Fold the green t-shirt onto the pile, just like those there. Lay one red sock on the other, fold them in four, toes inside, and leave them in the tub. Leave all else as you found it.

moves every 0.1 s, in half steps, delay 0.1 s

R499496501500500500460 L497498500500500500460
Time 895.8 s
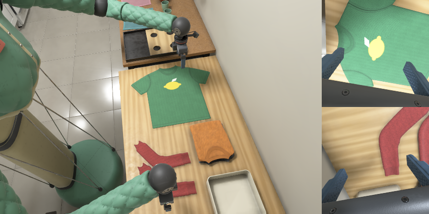C556 R486724297500600500485500599110e370697255 L510717474500600500515500401110e399664535

R497498506500498500460 L494498503500502500460
R497500514500494500460e516490491 L489500502500504500460
R495502524500490500460e524478475 L482504501500506500460
R495502530500486500470e526480478 L477506499500508500470
R493504539500484500500e523494498 L473508500500510500500
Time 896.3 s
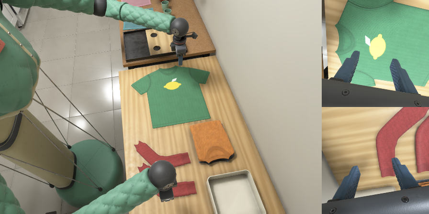C556 R485725301500600500481500598049e371694252 L508718474500600500511500401048e398664536

R499500501500500500500 L506494500500496500500
L517490498500492500500
hold
R499498501
hold
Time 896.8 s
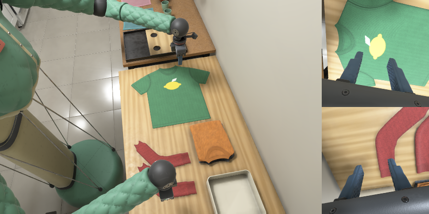C556 R486725301500600500481500598046e371695252 L509718474500600500512500401046e398664536

hold
L497496497 B500501500
L497498494 B500503500
L499498493 B500505500
L499498493 B500506500
L500498489 B500507500
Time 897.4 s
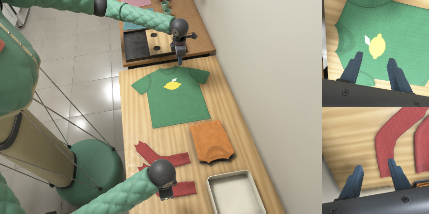C556 R485725301500600500481500598046e371695253 L508718474500600500512500401046e398664536

L501498483 B500509500
L501496480 B500510500
L501496480 B500511500
L501498477 B500512500
L501498475 B500514500
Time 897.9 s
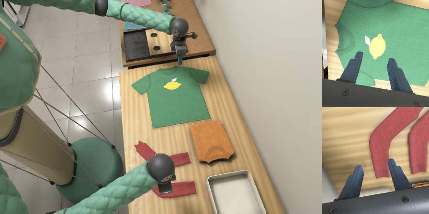C556 R485725307500600500481500598046e370695258 L508717474500600500512500401046e399665538

L501498475 B500514500
L502496473 B500515500
L503498470 B500516500
L503498470 B500517500
L501498469 B500517500
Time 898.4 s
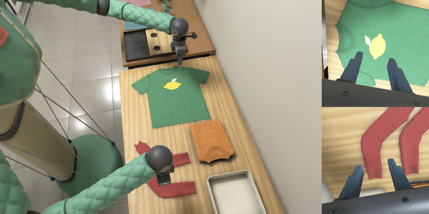C556 R484725314500600500481500598046e369695266 L508718474500600500512500401046e401667542

L503496470 B500516500
L503496468 B500517500
L504498469 B500517500
L503498470 B500516500
L501498472 B500516500
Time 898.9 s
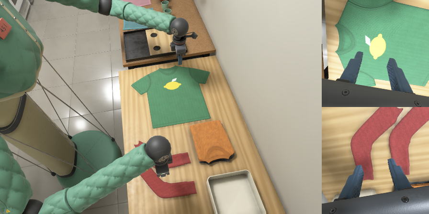C556 R482725323500600500481500598046e368695275 L508718474500600500512500401046e404669545

L500498473 B500515500
L501498472 B500515500
L502496473e522498477 B500514500
L501496477 B500513500
L501496480 B500512500
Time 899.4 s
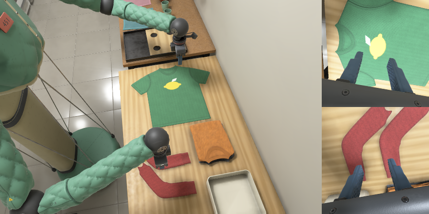C556 R481725331500600500481500598046e367695283 L508718474500600500512500401046e406670548

L501496480 B500511500
L501496483 B500509500
L501498486 B500507500
L500498489 B500506500
L499496493 B500505500
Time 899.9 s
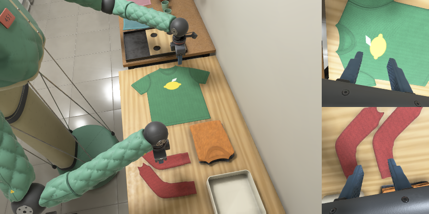C556 R480725337500600500481500598046e366695288 L508718474500600500512500401046e407670550

L497498497 B500504500
L499498499
hold
hold
hold
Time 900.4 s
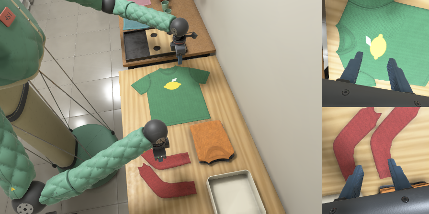C556 R480725338500600500481500598046e366695290 L508718475500600500512500401046e408670551

R497498508500496500500 L491500502500502500500
R497500514500492500500 L484502504500506500500
R496502520500488500500 L477506502500508500500
R495504524500484500500 L473508500500510500500
R495506530500480500500 L467510500500512500500
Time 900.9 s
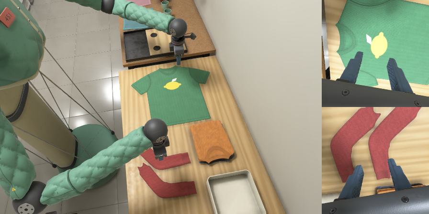C556 R480726341499600500476500597046e366694290 L506719475500600500508501400046e406671552

R493508534500476500500 L463512501500516500500
R493510539500472500500 L456516500499518499500
R494512544500470500500 L450518500499520499500
R494512546501468499500 L448518499500520500500
R492512548501466499500 L446520501500522500500
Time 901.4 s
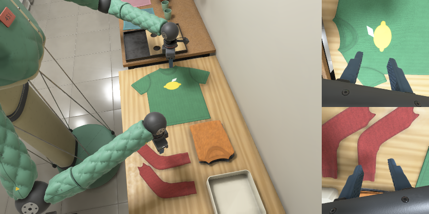C556 R479729350499600499454500589046e370693289 L496723474500600500493500400046e400673557

R492514548500466500500 L446522501499522501500
R494514549500466500500 L448520499499522501500
R494514549500466500500 L446520498500522500500
R492514551500466500500 L443520501500522500500
R494512549501466499500 L445520499500522500500e481498518
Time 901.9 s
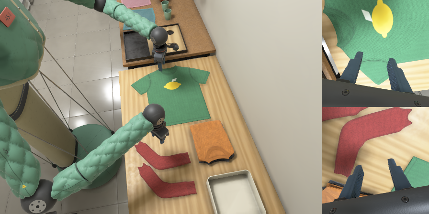C556 R477734363500600500428500569046e375693290 L482729474500600500473500404046e392674563

R491514549501466499500 L446520501500522500500e484496518
R492514548500466500500 L448520499500520500500
R494514549500466500500 L445522499499522501500
R494512549500466500500 L446520501499522501500
R492514548500466500500 L445520499500522500500
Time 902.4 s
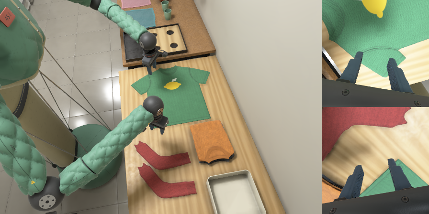C556 R476738376500600500410500543046e381693293 L467736474500600500454500411046e385674569

R492514548500466500500 L445520499500522500500
R492514548501466499500 L445520499500522500500
R494512546501468499500 L449520498500522500500
R493512545500468500500 L449518498500520500500
R496510542500470500500 L453516500500518500500
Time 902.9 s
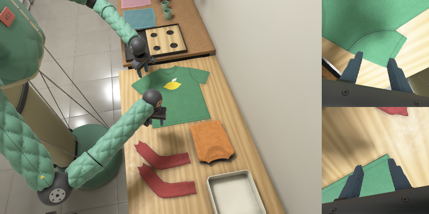C556 R475743389500600500401500512046e387693297 L453742473500600500436500423046e378674574

R496510537500474500500 L460514498500516500500
R496508531500480500500 L466512499500514500500
R496506523500484500500e512506522 L470510500500512500500
R495504518500486500500 L477506499500508500500
R495502513501490499500 L483504499500506500500
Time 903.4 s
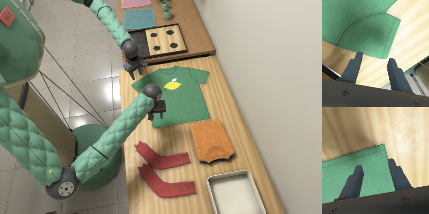C556 R474746398500600499401500490046e392693302 L443746473500600500426500433046e374673577

hold
R499498501500498500500
hold
hold
hold
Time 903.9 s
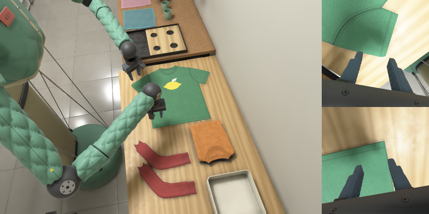C556 R474747400500600500401500485046e393694303 L441747473500600500424500435046e373673577

hold
R497496500 L496496498
R494494500
L497496500
hold
hold
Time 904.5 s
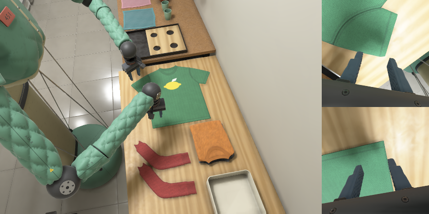C556 R473746400500600500401500485046e393693302 L441746473500600500424500435046e373673577

hold
R500506497 L497506500
R499516496 L496516501
R497528494 L493528501500498500500
R499538493501500501500 L493536501
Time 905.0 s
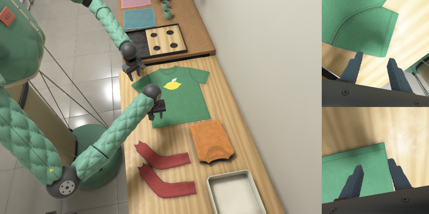C556 R473749399500600500401500485046e392694302 L441749473500600500424500435046e372674577

R499542493 L493542501
R499540496 L496542501500498500500e502510490
R497542497 L497542500
R499540499 L497538500
R499532499 L496530498
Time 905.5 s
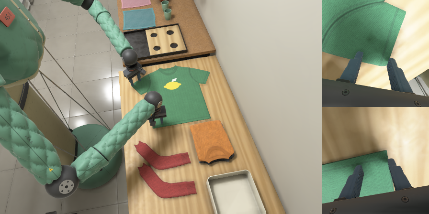C556 R473761398499600500401499485046e390695304 L440761473500600500425500434046e371677575

R499520499 L497522500
R499508499 L497510500
hold
hold
hold
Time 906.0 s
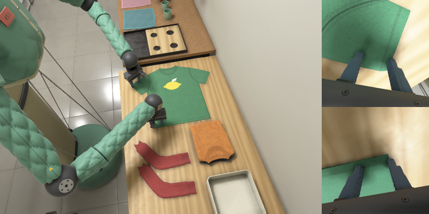C556 R474765398500600500401500485046e390696304 L440765473500600500425500434046e370678573

R499502499 L497504500
R497504500
L497504500
hold
R499504499
L497504500500500500500
hold
R497504500500500500497 L497504500500500500497
hold
R499502499
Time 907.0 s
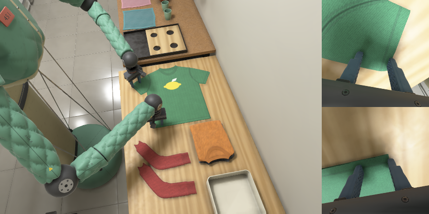C556 R474765398501600500401501485043e389696304 L440765473500600499425500434045e370678574

R497502500500500503497 L497502500500500500497
hold
R496502498500500503497 L497504500500500500497
hold
R496502498500500500497 L497502500500500500497
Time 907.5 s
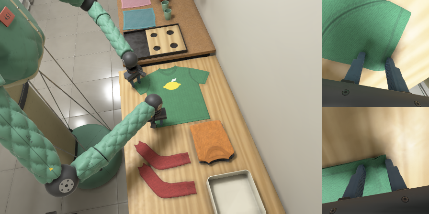C556 R474765398500600500401500485037e390696305 L440765473500600499425499434038e370678574

hold
R496502498499500501497 L497504500501500499497
hold
R497502500501500501497 L497502500501500501497
hold
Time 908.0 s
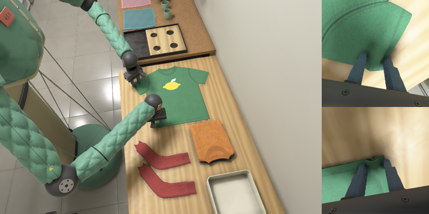C556 R474765398500600500401500485032e390696305 L440765473501600500425500434032e370678574

R496502498499500501497 L497504500500500500497
R496502498499500501500
R497502500501500501497 L499502501500500500497
hold
R496502498499500501497 L497504500500500500497
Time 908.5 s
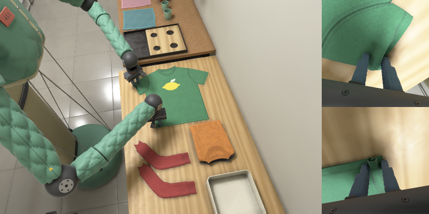C556 R474765398500600501401500485023e390696304 L440765473500600499425500434024e370678573

hold
R497502500500500500497 L497502500500500500497
hold
R497502500501500501497 L497504500501500499497
hold
